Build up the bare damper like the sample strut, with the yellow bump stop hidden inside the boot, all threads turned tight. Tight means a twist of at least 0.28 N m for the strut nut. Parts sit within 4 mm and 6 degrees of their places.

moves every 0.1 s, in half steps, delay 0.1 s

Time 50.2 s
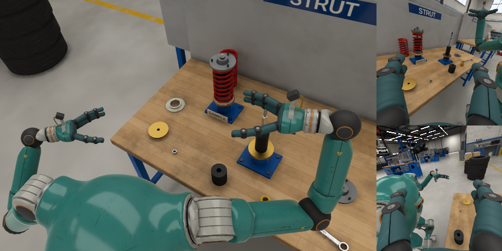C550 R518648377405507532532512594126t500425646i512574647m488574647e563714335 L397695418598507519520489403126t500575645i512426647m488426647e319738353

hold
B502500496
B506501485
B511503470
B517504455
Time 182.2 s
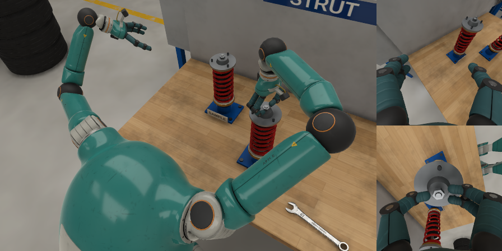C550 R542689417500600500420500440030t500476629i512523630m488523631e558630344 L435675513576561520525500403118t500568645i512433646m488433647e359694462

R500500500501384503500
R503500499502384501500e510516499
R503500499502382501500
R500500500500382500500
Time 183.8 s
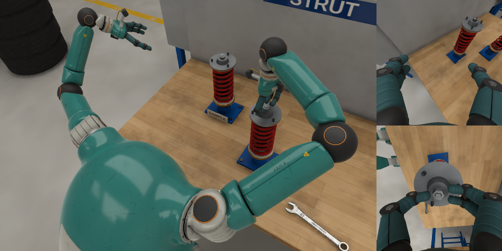C550 R542689418500600500556500583030t500476629i512523630m488523631e564645347 L435675513576561520525500403118t500568645i512433646m488433647e359694462

hold
hold
hold
Rt500505500i500496500m500495500
hold
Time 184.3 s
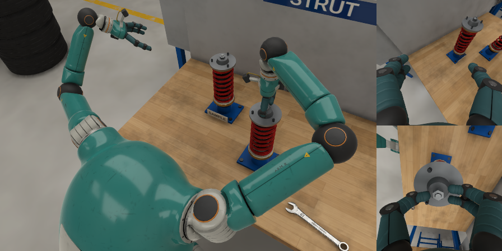C550 R542689418499600500538500592030t500476629i512523630m488523631e564646348 L435675513576561520525500403118t500568645i512433646m488433647e359694462

Ri500496500m500495500
Rt500503500i500496500m500495500
Ri500496500m500495500
Rt500498500i500496501m500495500
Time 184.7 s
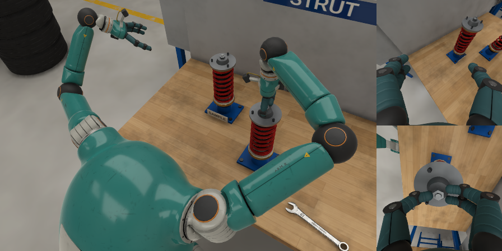C550 R542689418499600500538500592020t500480630i512518630m488517631e564646348 L435675513576561520525500403118t500568645i512433646m488433647e359694462

R500500500i500496501m500495500
Ri500495500m500495500
Ri500495500m500495500
Ri500495500m500500499
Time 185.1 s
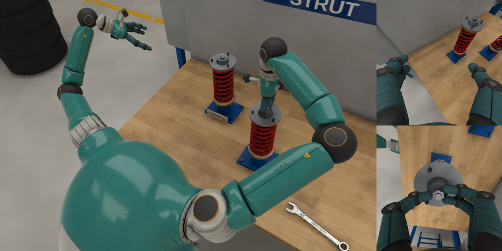C550 R542689418499600500538500592017t500479630i512513631m488512631e564646348 L435675513576561520525500403118t500568645i512433646m488433647e359694462

Ri500495500m500501499
Rt500503499i500499499m500499499
Rt500505499i500499499m500496499
Rt500507497i500497497m500494498
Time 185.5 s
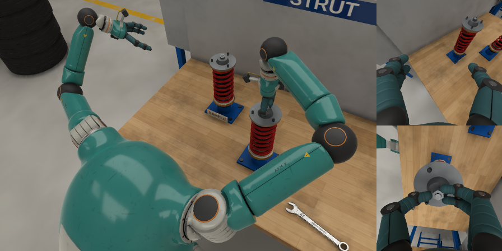C550 R542689418499600500538500592015t500479629i512509631m488512631e564646348 L435675513576561520525500403118t500568645i512433646m488433647e359694462

Rt500508496i500494496m500492496
hold
R500500500501526498500t500507498i500494497m500492497
R501500498499572497500t500505498i500495497m500493497e495484497
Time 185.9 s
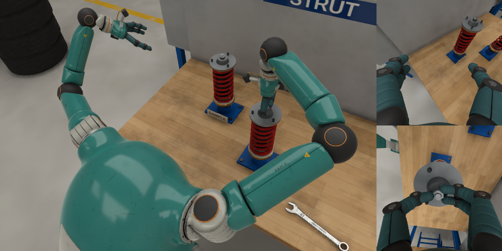C550 R542690418499600500540500591011t500482629i512510630m488511631e564646348 L435675513576561520525500403118t500568645i512433646m488433647e359694462

R501500498499604497500i500495498
R501500498501614498500
R499500497501616498500t500506497i500495497m500492496e495482493
R499500497500618500500t500507497i500494497
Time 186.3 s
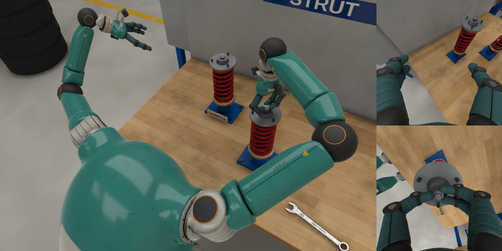C550 R542689417501600500592499539011t500482629i512510631m488511631e564643347 L435675513576561520525500403118t500568645i512433646m488433647e359694462

R499500497500618500500i500493496m500491495
R499500497501618498500t500507497e494482494
R499500497501616498500
R497500498501616498500
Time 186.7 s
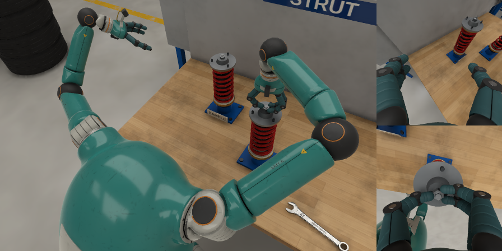C550 R542690417501600500589499454011t500482629i512510631m488511631e562639346 L435675513576561520525500403118t500568645i512433646m488433647e359694462

R497500498501616498500e491480495
R497500498500616500500
R497500498500618500500
R497500501501618498500
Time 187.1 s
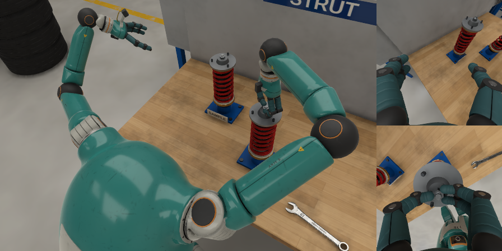C550 R542690417500600500523500403011t500482629i512509631m488511631e561636345 L435675513576562520525500403118t500568645i512433646m488433647e359694462

R497500501501616498500e489478496
R497500501501616498500
R497500501501616498500
R499500502501616498500
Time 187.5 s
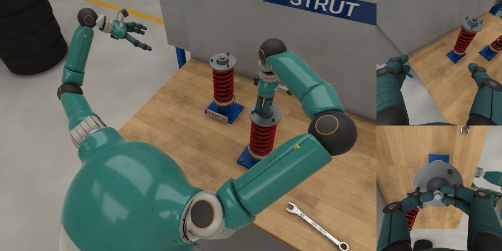C550 R542690417500600500441500420011t500482629i512509631m488511631e559632344 L435675513576561520525500403118t500568645i512433646m488433647e359694462

R499500502501618498500e485476498
R499500502501618498500
R499500502501616498500
R501500503501616498500
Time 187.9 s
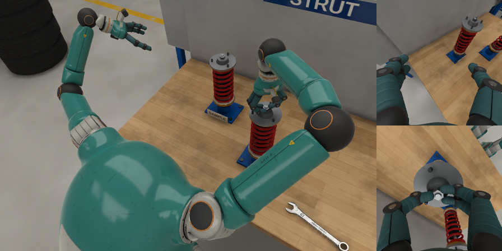C550 R541690417500600500400500494011t500482629i512509631m488511631e556627344 L435675513576561520525500403118t500568645i512433646m488433647e359694462

R502500501501618498500e480474502
R502500501501618498500
R502500501500590500500
R503500499500544500500
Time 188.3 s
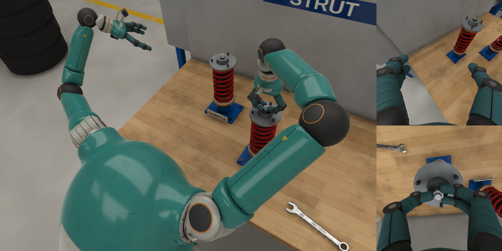C550 R541690417501600500429500571011t500482629i512509631m488511631e552623344 L435675513576561520525500403118t500568645i512433646m488433647e359694462

Rt500506498i500495497
Rt500505498m500492495
Rt500506498m500491495
Rt500503499i500497499m500495498
Rt500500499i500499500m500499500
Rt500499500i500502500m500501500
Rt500497500i500503500m500503500
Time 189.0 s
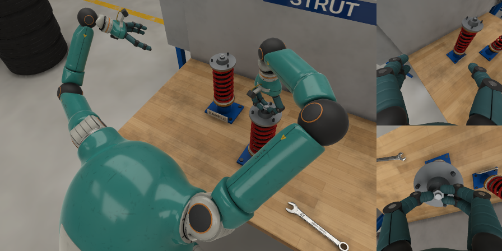C550 R541690417500600500438500578012t500482629i512510631m488511632e552622344 L435675513576561520525500403118t500568645i512433646m488433647e359694462

R500500500t500496500i500504500m500504500
Rt500493500i500512499m500510499
Rt500495500i500514499m500511499
R500500500t500498500i500509499m500508499
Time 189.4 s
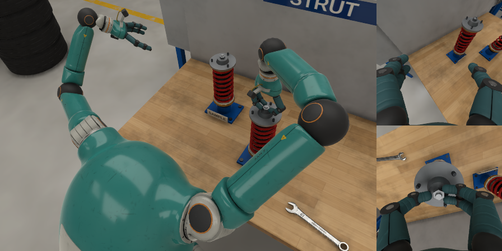C550 R542690417500600500437500578021t500477629i512515631m488516631e552622344 L435675513576561520525500403118t500568645i512433646m488433647e359694462

Ri500503500m500503500
Rt500501500
R500500500500474500500
R498500499499428502500
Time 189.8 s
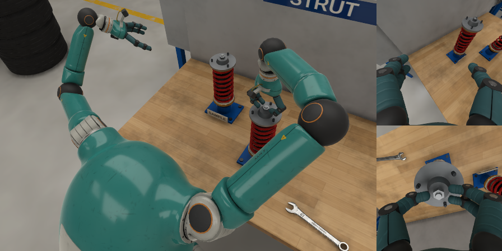C550 R542690417500600500437500578031t500475629i512524631m488523631e552622344 L435675513576561520525500403118t500568645i512433646m488433647e359694462

R498500499499396502500
R501502498500384500500e514518499
R501500498500382500500
R500500500499384502500
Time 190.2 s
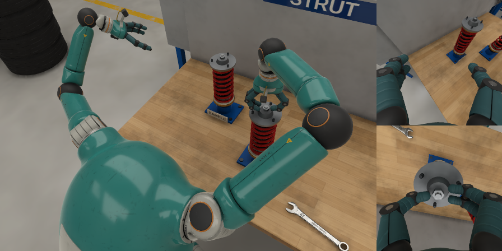C550 R542690417500600500402500522031t500476629i512523631m488523631e555626344 L435675513576561520525500403118t500568645i512433646m488433647e359694462

R500502500499384502500
R501500498499382502500
R501500498500382500500e509514501
R501500498500384500500
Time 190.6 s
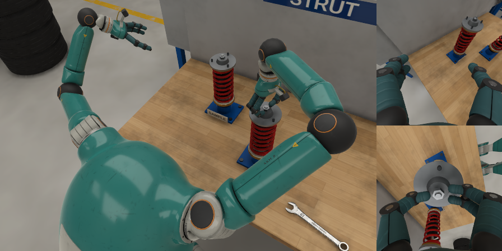C550 R542690417500600500421500439031t500476629i512523631m488523631e558631344 L435675513576561520525500403118t500568645i512433646m488433647e359694462

R500500500500384500500
R502500501499384502500
R502500501499382502500e507516504
R500500500499382502500
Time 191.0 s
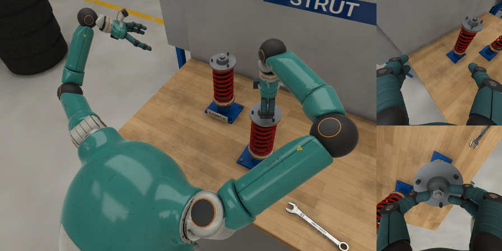C550 R542690417500600500495500400031t500476629i512523631m488523631e560635345 L435675513576561520525500403118t500568645i512433646m488433647e359694462

R500500500500382500500
R502500501500384500500e506514506
R502502501499384502500
R499500502499382502500
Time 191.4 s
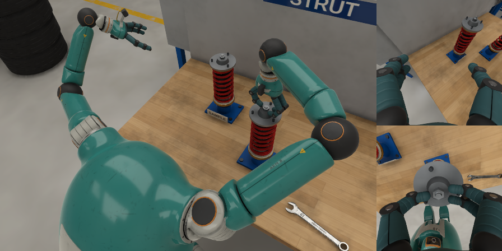C550 R542690417500600500574500432031t500476629i512523631m488523631e562638345 L435675513576561520525500403118t500568645i512433646m488433647e359694462

R499502502500382500500e505516507
R499500502500382500500
R500500500499382502500
R500500500499384502500e504514505
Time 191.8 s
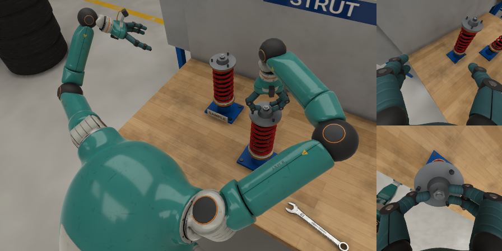C550 R542690417501600500599499513031t500476629i512523631m488523631e563642346 L435675513576561520525500403118t500568645i512433646m488433647e359694462

R499500502499384502500
R499500502500382500500
R500500500500408500500
R500500500500456500500e500500500
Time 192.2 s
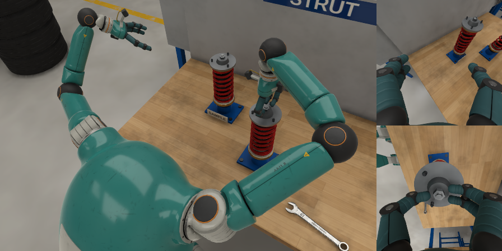C550 R542690417500600500553500585031t500476629i512523631m488523631e564645347 L435675513576561520525500403118t500568645i512433646m488433647e359694462

R500500500500488500500
hold
hold
R500500500t500505500i500495500m500495500
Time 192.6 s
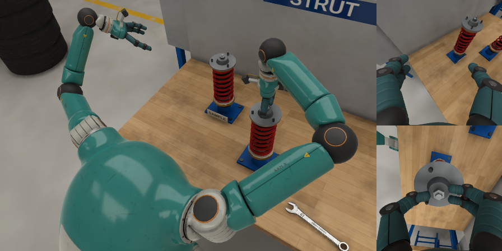C550 R542690417501600500536499593031t500476629i512523631m488523631e564645347 L435675513576561520525500403118t500568645i512433646m488433647e359694462

hold
Ri500495500m500495500
Rt500503500i500495500m500495500
Ri500495500m500495500
